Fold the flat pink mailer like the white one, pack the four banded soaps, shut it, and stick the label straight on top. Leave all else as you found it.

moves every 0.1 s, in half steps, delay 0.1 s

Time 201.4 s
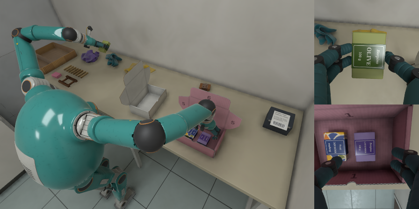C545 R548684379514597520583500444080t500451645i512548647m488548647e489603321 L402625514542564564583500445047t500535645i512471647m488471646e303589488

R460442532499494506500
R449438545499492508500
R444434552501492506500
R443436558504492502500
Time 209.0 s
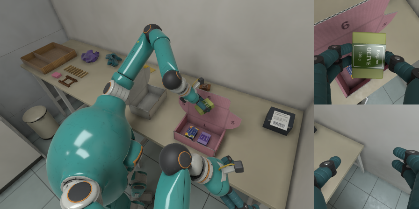C545 R550625291577564495494500400085t500448645i512550646m488551647e488619228 L541648388557580518539493408047t500535645i512471647m488471647e489586450

L482562502492468517500
L482562502492468515500
L482564500490468515500
L482564500490468517500e526518483
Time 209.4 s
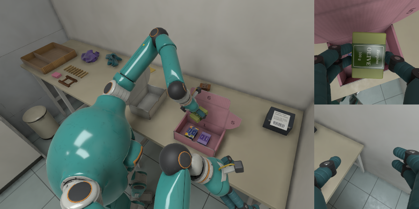C545 R550625291577564495494500400085t500448645i512550646m488551647e488619228 L537660388544587525558494419047t500535645i512471647m488471647e496589445

L484564502492468517500e524516485
L483568504492468515500
L485572506492470515500
L495578511493480511500
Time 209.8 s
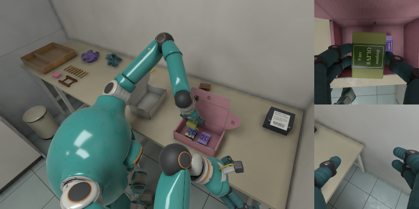C545 R550625291577564495494500400085t500448645i512550646m488551647e488619228 L532677389524593528579498439047t500535645i512471647m488471647e502594441

L504582517497490506500
L508574515e520534498
L507562509e517524496
L504548504
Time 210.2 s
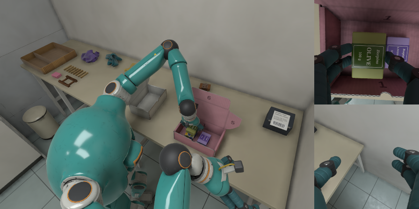C545 R550625291577564495494500400085t500448645i512550646m488551647e488619228 L533693392518595527583501445047t500535645i512471647m488471647e507602441

L500536502
L500518500
hold
hold
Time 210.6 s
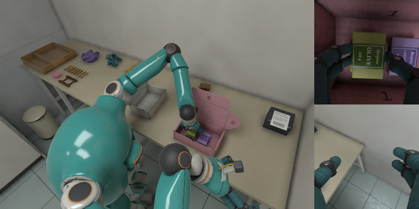C545 R550625291577564495494500400085t500448645i512550646m488551647e488619228 L533700393518595527583500444047t500535645i512471647m488471647e510606440

L500500500t500492499i500507499m500506499
Lt500497500i500502500m500502500
Lt500501500i500499500m500499500
Lt500502500i500498500m500498500
Lt500503500i500497500m500497500
Lt500504500i500496500m500496500
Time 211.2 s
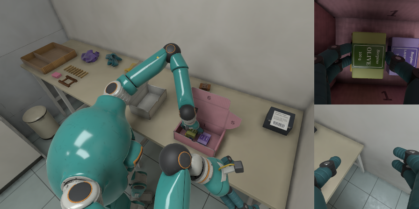C545 R550625291577564495494500400085t500448645i512550646m488551647e488619228 L533700393518595527583500444051t500537645i512469647m488469647e510606440

Lt500503500i500495500m500495500
Lt500499500i500495500m500495500
L498496500
L496472496
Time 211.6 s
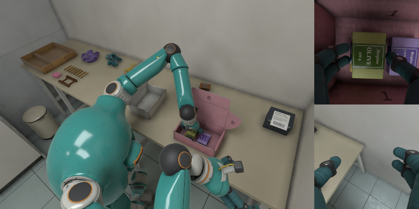C545 R550625291577564495494500400085t500448645i512550646m488551647e488619228 L533700393518595527583500444058t500540645i512464647m488464647e510606440

L497450494
L498460496
hold
hold
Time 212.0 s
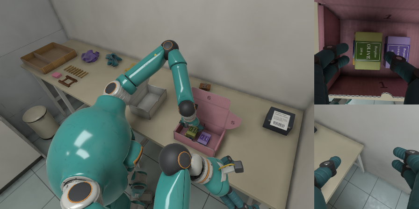C545 R550625291577564495494500400085t500448645i512550646m488551647e488619228 L532692392518594527583500444058t500538645i512463647m488463647e507603441

hold
L497476494t500504500i500496500m500496500
L493452489t500512500i500487500m500487500
L493442489t500513500i500487500m500487500e482464500
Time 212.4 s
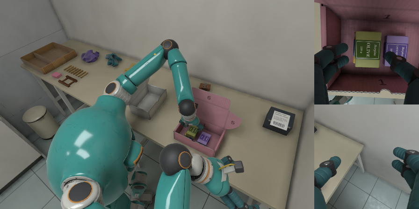C545 R550625291577564495494500400085t500448645i512550646m488551647e488619228 L532689391518595527583500444062t500540646i512461647m488461647e507602441

L493440489m500490500
L494426495508506497500
L496416504521512496500
L497402508527516497500
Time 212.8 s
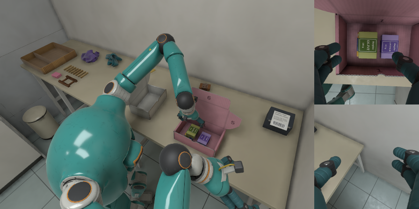C545 R550625291577564495494500400085t500448645i512550646m488551647e488619228 L531674390520593531581502442085t500551646i512450647m488450647e503594440

L497394508527518497500e474450477
L495392508527518497500e470448479
L497392510529518495500e470452479
L500394514529518495500
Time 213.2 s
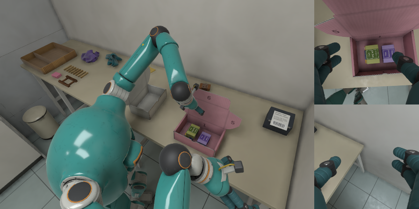C545 R550625291577564495494500400085t500448645i512550646m488551647e488619228 L530651392528584545573512433085t500552646i512450647m488449647e498584437

L504398521528518497500
L516410540526520501500
L531430562524520505500
L543458581519518508500e474512551
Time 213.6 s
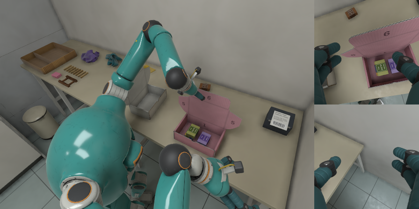C545 R550625290577564495494500400085t500448645i512550646m488551647e488619228 L533630399537574556562525426085t500552646i512450647m488449647e491577437

L550482592513518510500e473522559
L550502596507520511500
L547516598503520512500
L539532597498522514500
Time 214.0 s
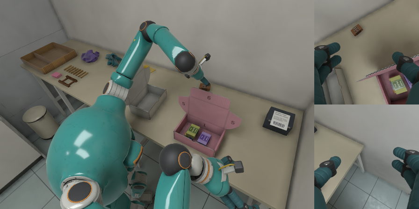C545 R550625291577564495494500400085t500448645i512550646m488551647e488619228 L544627419540572557549535420085t500552646i512450647m488449647e486582450

L534544594494524513500
L526554591490526513500
L518562591487526513500
L516566588485526512500
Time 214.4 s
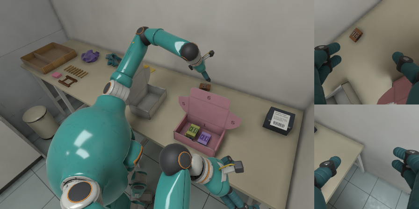C545 R550625291577564495494500400085t500448645i512550646m488551647e488619228 L551637439541579545530535411085t500552646i512450647m488449647e478594465

L516566588485528512500
L516566586484528514500
L514566586484526514500
L514566586484526514500
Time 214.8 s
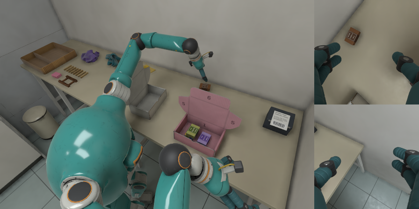C545 R550625291577564495494500400085t500448645i512550646m488551647e488619228 L555652458539588527508526404085t500552646i512450647m488449647e467606476

L516566586485528512500
L516566588485528512500
L516566588484526514500e523500493
L516566586484526514500
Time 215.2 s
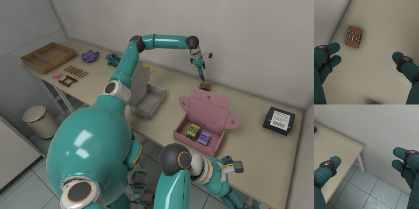C545 R550625291577564495494500400085t500448645i512550646m488551647e488619228 L559667476532594508487513402085t500552646i512450647m488449647e465610478

L519564583485526512500
L518574569489522511500
L519578546493516505500
L518580520496508502500
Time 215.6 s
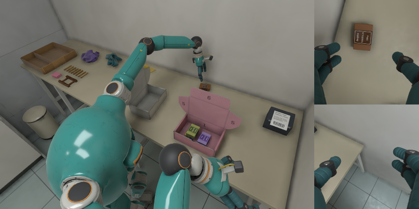C545 R550625291577564495494500400085t500448645i512550646m488551647e488619228 L563682492523597494469501405085t500552646i512450647m488449647e477612474

L516574502
L508546497
hold
hold
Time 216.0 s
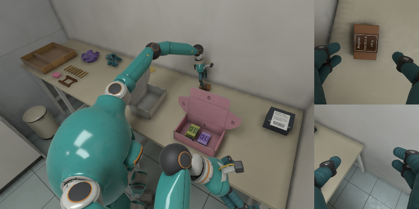C545 R550625291577564495494500400085t500448645i512550646m488551647e488619228 L566695493523597492467499406085t500552646i512450647m488449647e485619472

L500498500
L502504500t500493500i500503500m500503500
L512524499502502500500t500485500i500511500m500511500
L521546496t500487500m500511500
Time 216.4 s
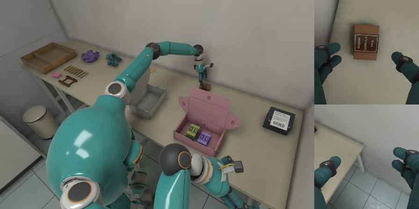C545 R550625291577564495494500400085t500448645i512550646m488551647e488619228 L566696493523597492467500406080t500548646i512451647m488451647e485619472

L519554494t500493500i500511500m500511500
L512550497t500496500i500512500m500512500
L508530499t500490500i500512500m500512500
Lt500498500i500501500m500501500
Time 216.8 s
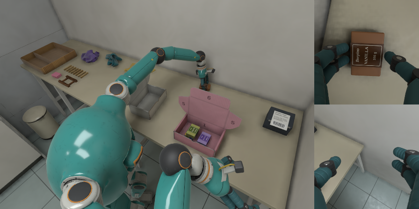C545 R550625291577564495494500400085t500448645i512550646m488551647e488619228 L570706492523597492467500406058t500538646i512463647m488463647e491625469

Lt500494499i500503499m500502499
Lt500491498i500506498m500505498
Lt500489497i500508498m500508498
Lt500490498
Lt500489498i500509499m500509499
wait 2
L498494500
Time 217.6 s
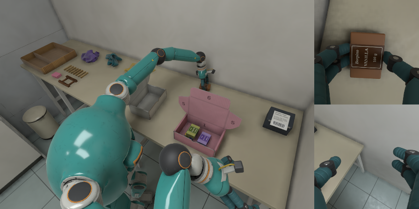C545 R550625291577564495494500400085t500448645i512550646m488551647e488619228 L570707492523597492467500406047t500532645i512468647m488468646e491626469

L494474501
L490454503
L485440504e481464508
L483438504
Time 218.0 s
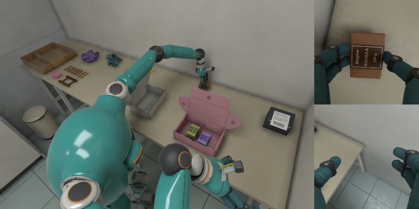C545 R550625291577564495494500400085t500448645i512550646m488551647e488619228 L568700492523597492467500406047t500533645i512468647m488468647e489623470

L485440504
L487448505
L492466503
R500500500
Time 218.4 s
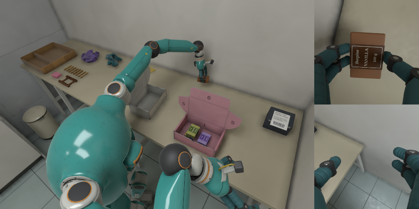C545 R550625291577564495494500400085t500448645i512550646m488551647e488619228 L565688493523597492467501406047t500533645i512468647m488468647e484616472

hold
hold
L495476471508492499500
L488452442517482496500
L484438426523476493500
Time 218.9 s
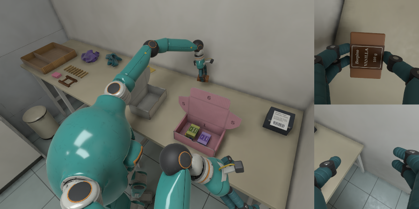C545 R551625291577564495494500400085t500448645i512550646m488551647e488619228 L565686491523597495469503405047t500533645i512468647m488468647e481614473

L483436422525474493500
L485432420525474493500
L485430420527474491500
L485430418527474491500
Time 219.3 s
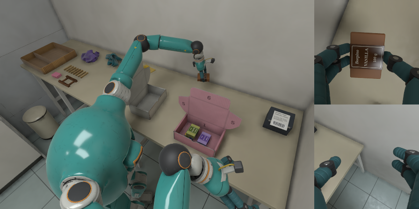C545 R550625291577564495494500400085t500448645i512550646m488551647e488619228 L561672475528594518487522403047t500533645i512468647m488468647e471608475

L485430418525472493500
L485432420525472493500
L485432420527474493500
L485432420527474493500
